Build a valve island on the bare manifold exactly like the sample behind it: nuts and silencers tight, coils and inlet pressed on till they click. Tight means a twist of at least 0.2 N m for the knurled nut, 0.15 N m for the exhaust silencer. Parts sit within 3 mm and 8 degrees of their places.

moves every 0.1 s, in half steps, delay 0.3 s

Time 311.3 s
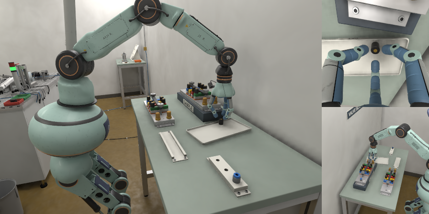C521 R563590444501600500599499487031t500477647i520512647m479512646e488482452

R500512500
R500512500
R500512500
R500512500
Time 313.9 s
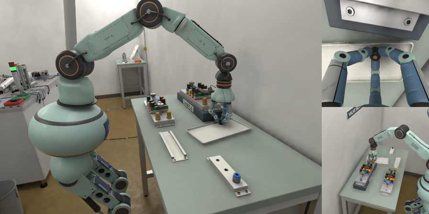C521 R563594444501600500599499487014t500485646i512507646m486508646e489484452

R470412525500476500500
R451408542500472500500
R433418558499468502500t500513493i483490490m515491491
R423434567499468502500t500515492i481488488m517490489
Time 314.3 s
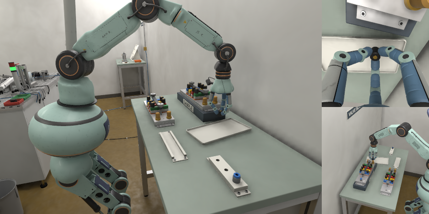C521 R560580447502600500600498498014t500485646i512507646m486508646e483474454

R414450575499468502500t500517491i479487486m520489488
R408462580499468502500i478487485m521488487
R405474583501468502500
R405484583501468502500
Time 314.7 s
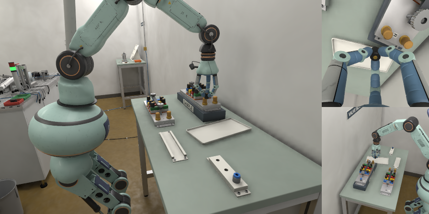C521 R543565461502600500598498522013t500485646i512507646m486508646e467458460

R404494583501468502500
R404502583501468502500
R405512583499468502500
R408522582499468502500
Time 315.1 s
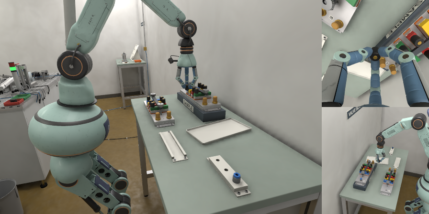C521 R523561479502600500589498545013t500485646i512507646m486507646e452447466

R414534575501470502500
R423544567501472502500
R447548547502478501500
R469548527502484501500
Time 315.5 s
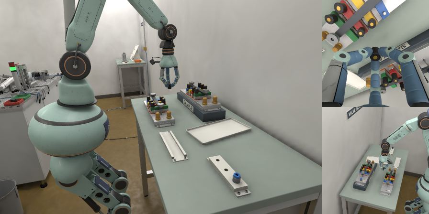C521 R503566496501600500576499564013t500486646i512507646m486507646e444444470

R487534511
R497516503t500515492i482488488m518490489
R500504500502498501500t500513494i484489490m516492491
Rt500512494i485490491m514492492
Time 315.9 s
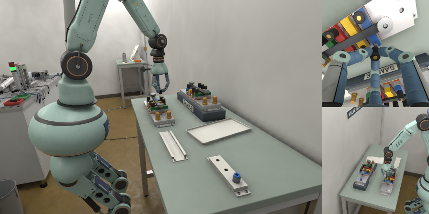C521 R495575503501600500568499573013t500485646i512507646m486507646e446446474

hold
hold
R500502500499502502500
hold
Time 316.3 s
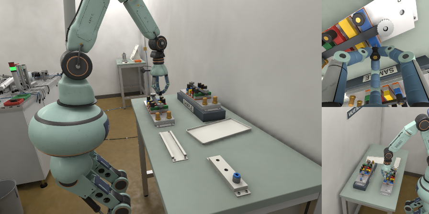C521 R495576503501600501567499574014t500485646i513507646m486508646e446446475

R501506502499500502500
R499508502
R500510500
R500512500
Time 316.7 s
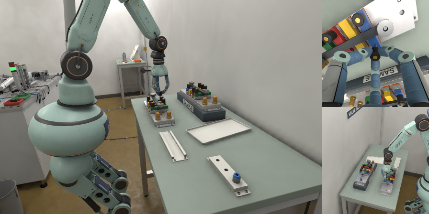C521 R495576504500600500568500573014t500485646i513507646m486508646e447446475

R500512500
R500512500
R500512500
R500510500
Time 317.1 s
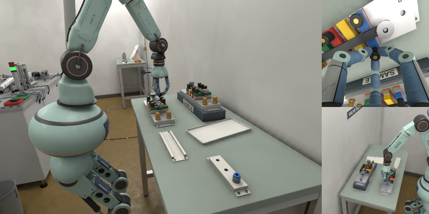C521 R495579504500600500568500574014t500485646i513507646m486507646e449447476

R500510500
R500512500
R500512500
R500514500t500514492i483489489m516491490
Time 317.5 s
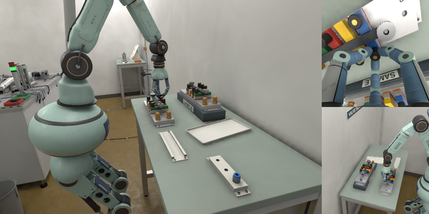C521 R495581504500600500568500574014t500485646i513507646m486507646e450448477

R500518500t500516492i481488488m518490489
R500520500t500518491i479487486m520489488
R500518500i479488486
Ri478489486m519489488
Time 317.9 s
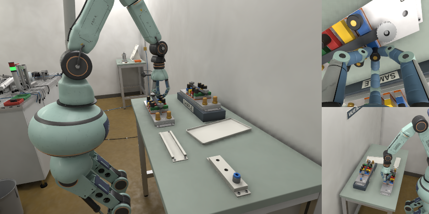C521 R495582504500600500568500574013t500485646i513506646m487507645e451449477

R500500500m520489488
hold
hold
hold
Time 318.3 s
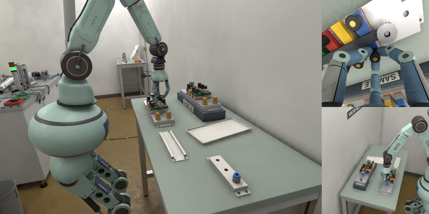C521 R495582504500600500568500574013t500485646i513506646m487508645e451449477

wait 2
Rt500512494i485492491m514492492
R500500500t500503499i496498499m503498499
Rt500498500i501501500m499501500
R500494500t500496500i503502500m497502500
R500476500m497502500
R501456496
R507446477500508500500t500499500i502501500m500499500
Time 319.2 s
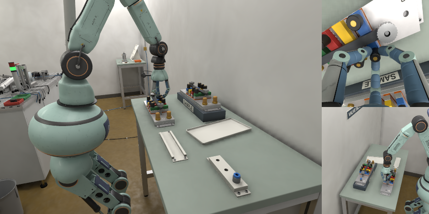C521 R495582504500600500568500574018t500483646i515507647m485509646e451449477

R516444451499516502500t500499500i502502500m500500501
R529452419499522502500t500498500m499500501
R537462392498526499500
R540474381498526499500i501501500
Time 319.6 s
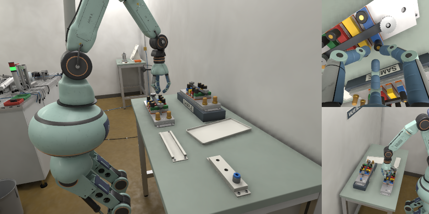C521 R497571498500600501572500570022t500481646i517509646m484510646e444444471

R542482377498526499500
R542486377498526499500
R542490377498528499500
R544496375498528499500
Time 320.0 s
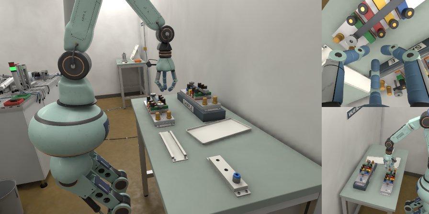C521 R505564473500600501584500554025t500479646i518510646m483510646e442442463

R543500373498528499500
R543500373496526499500
R543502373496528499500
R545506373498528499500
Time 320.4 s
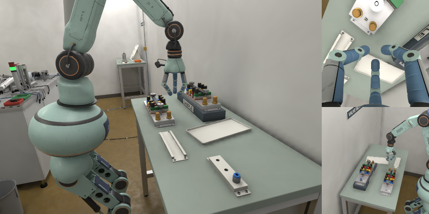C521 R514563446500600501593500536025t500479646i518510646m483510646e448445456

R544510375498526499500
R543512373498528499500
R542512375498528499500
R542516375496528499500
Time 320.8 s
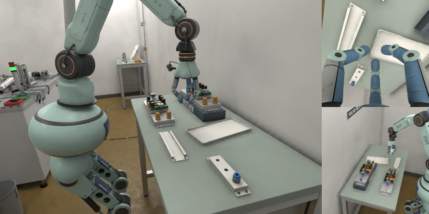C521 R524564418500600501599500516025t500479646i518510646m483510646e458451445

R543520377496526499500
R543524377498526499500
R541528379498528499500
R541536379498528499500
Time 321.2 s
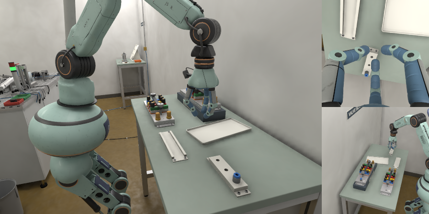C521 R533567391500600500600500495025t500479646i518510646m483510646e468462431

R542542383499526498500
R535552398499524498500
R531560415496522499500
R520558443496518499500
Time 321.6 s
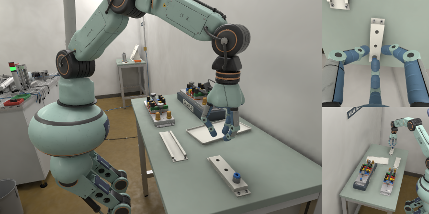C521 R542573364500600501597500475025t500479646i518510646m483510646e476482414

R512548474499512498500
R505526491499506498500
R502508499
hold
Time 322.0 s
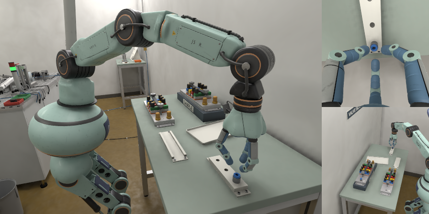C521 R546585352500600500593500462025t500479646i518510646m483510646e480501405

hold
R500502500t500497500i502502500m497502500
R496504501
R494506500
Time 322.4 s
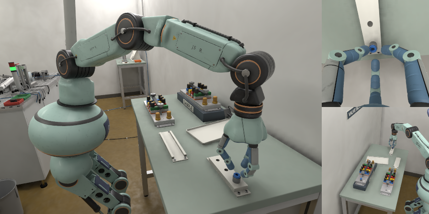C521 R546586351501600500592499462025t500479646i518510646m483510646e480502405

R494508500
R496510501i501500500
R498510499
R500510500
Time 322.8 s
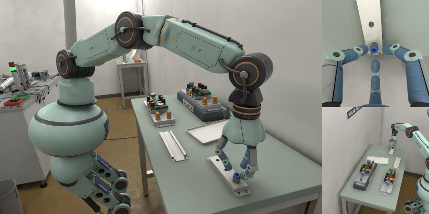C521 R545587352501600499592499462031t500476646i520512646m480512646e480501405

R500512500
R500512500
R500512500
R500512500
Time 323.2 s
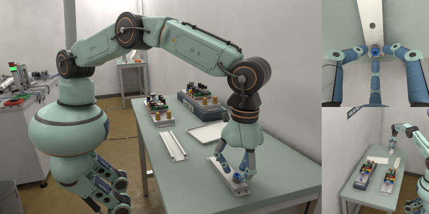C521 R545589352501600499592499462031t500476646i521512646m480512647e480502405

R500512500
R500510500
R500506500
hold
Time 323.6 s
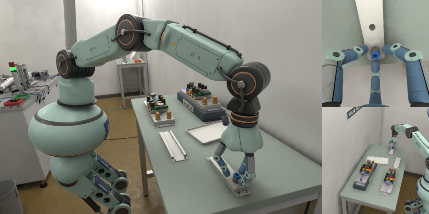C521 R545592351501600500592499462032t500476646i521512646m480512647e480503404

hold
R500500500t500503500i497499500m503498500
Rt500504500i496498500m504498500
Rt500504500m504498500
Rt500504500i496498500m504497500
Rt500504500i496498500m504497500
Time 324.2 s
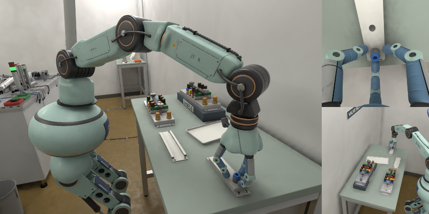C521 R545593352501600499592499462029t500478646i520511646m481511647e480503404

Rt500504500i496498500m504497500
Rt500504500i496497500m505498500
Rt500499500i498499500m500500499
Rt500505497i493496496m508496495
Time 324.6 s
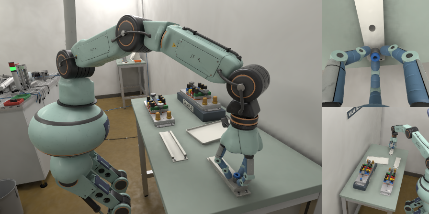C521 R545593352501600499592499462019t500483646i515509647m485508647e480503404

Rt500512494i485491491m516491490
Rt500514494i484490490m517490490
Rt500511495i486492492m515491492
hold
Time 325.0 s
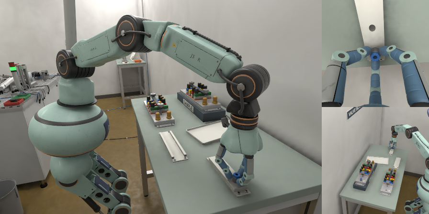C521 R545593352501600499592499462016t500484646i514508646m486508646e480503404

hold
R500482500m514491492
R499464502
R493446517500492500500
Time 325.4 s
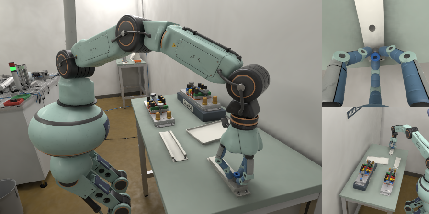C521 R545593351501600499592499462014t500484646i513508646m487507646e480503404

R485434537500484500500
R476428568500478500500t500512494i485491491m515491491
R467430594500474500500
R460438609499474502500t500513493i483490489m517490490
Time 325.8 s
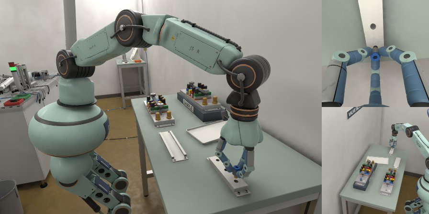C521 R544584354501600499594499466014t500484646i513508646m487507646e478492408

R456446616501474502500t500515492i481489487m519488488
R455456620501472502500t500516492i480489487
R455462620501472502500
R455464622501472502500
